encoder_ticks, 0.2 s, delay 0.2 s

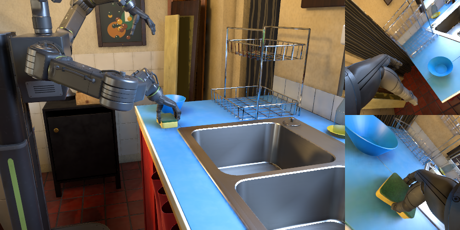R joints 75 48 -90 122 39 -72 73, 492 -120 20, 1 0 -100, 99 15 1, 51, tips 13 7 104, 17 71 105, 3 71 105, -11 68 103, -23 68 92. L joints 154 48 -118 116 103 -76 62, 447 170 345, 0 0 -100, -100 0 0, 81, tips 13 10 103, 18 -89 104, 3 -90 105, -11 -90 102, -24 -88 86. Torso joints 734. Camera 250 -1227 417, 22 92 -32, 97 -23 -1
2896,2593,1027,3434,2497,1226,2880,51,13,7,104,17,71,105,3,71,105,-11,68,103,-23,68,92,3796,2591,705,3366,3218,1185,2756,81,13,10,103,18,-89,104,3,-90,105,-11,-90,102,-24,-88,86,734

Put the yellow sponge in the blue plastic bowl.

2890,2575,1024,3428,2488,1220,2891,36,13,13,104,18,68,106,3,70,105,-11,66,103,-23,67,92,3795,2591,705,3366,3218,1185,2755,81,13,10,103,18,-89,104,3,-90,105,-11,-90,102,-24,-88,86,734
